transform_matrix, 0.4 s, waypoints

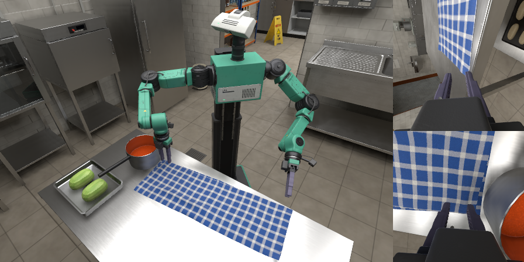R 330 -415 57, 1 -1 -100, -60 -80 0, 31. L 613 83 50, 79 -40 -47, -45 16 -88, 25. Camera 1131 -335 831, -79 8 -61, 13 99 -4
right matrix: 0.799 -0.602 0.006 0.330 -0.602 -0.799 -0.007 -0.415 0.009 0.002 -1.000 0.057; gripper: 0.031
left matrix: -0.428 -0.445 0.786 0.613 -0.903 0.164 -0.398 0.083 0.049 -0.880 -0.472 0.050; gripper: 0.025

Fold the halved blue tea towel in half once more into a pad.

right matrix: 0.799 -0.602 0.008 0.331 -0.602 -0.799 -0.008 -0.415 0.012 0.002 -1.000 0.057; gripper: 0.035
left matrix: -0.426 -0.448 0.786 0.613 -0.903 0.161 -0.397 0.084 0.051 -0.879 -0.474 0.050
